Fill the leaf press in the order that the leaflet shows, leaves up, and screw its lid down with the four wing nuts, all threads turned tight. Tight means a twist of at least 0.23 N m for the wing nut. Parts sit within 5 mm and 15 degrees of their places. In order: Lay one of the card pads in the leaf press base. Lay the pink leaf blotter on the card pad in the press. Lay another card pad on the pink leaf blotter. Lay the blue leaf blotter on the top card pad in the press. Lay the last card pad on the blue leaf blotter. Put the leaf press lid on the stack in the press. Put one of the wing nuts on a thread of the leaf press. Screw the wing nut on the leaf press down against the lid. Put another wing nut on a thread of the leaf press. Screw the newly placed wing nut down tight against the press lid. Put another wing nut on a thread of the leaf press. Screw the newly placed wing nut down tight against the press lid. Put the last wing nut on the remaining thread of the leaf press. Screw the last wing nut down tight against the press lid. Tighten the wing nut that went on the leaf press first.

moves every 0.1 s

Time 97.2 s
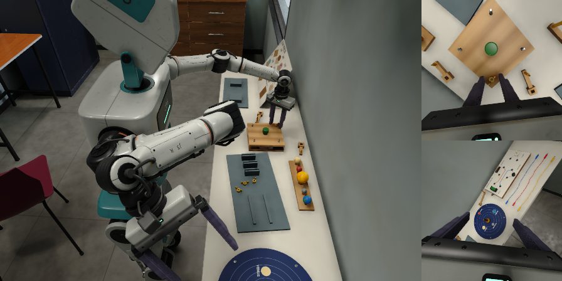C541 R499643324554582480418545465128e510605393 L584730544500600500417500555043e511644549

L500499500500446500500
L500499500500446500500
L500499500500446500500
L500499500500446500500
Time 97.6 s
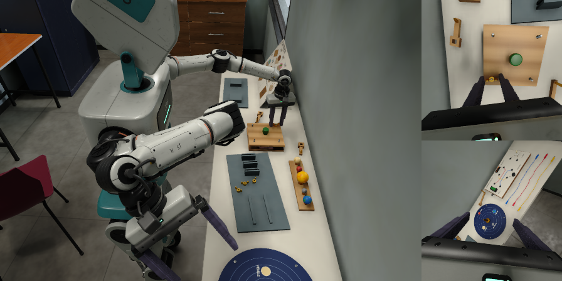C541 R499643324554582480418545465128e510605393 L584730544500600500401500486043e512644549

L500500500500446500500
L500500500500446500500
L500500500500446500500
L500500500500446500500
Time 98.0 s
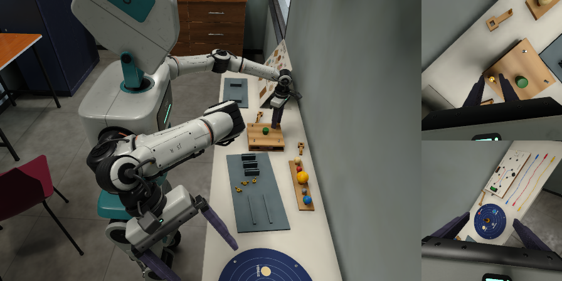C541 R499643324554582480418545465128e510605393 L584729544500600500443500418043e512644548

L500500500500446500500
L500500500500446499500
L500500500500446500500e499496501
L500500500500446500500
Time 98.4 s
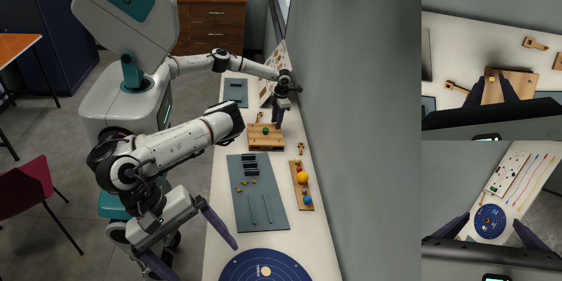C541 R499643324554582480418545465128e510605393 L584729544500600500522500402043e512643549

L501500499501446500500
L500501500500446500500
L499500500500446500500
L499500500500446500500
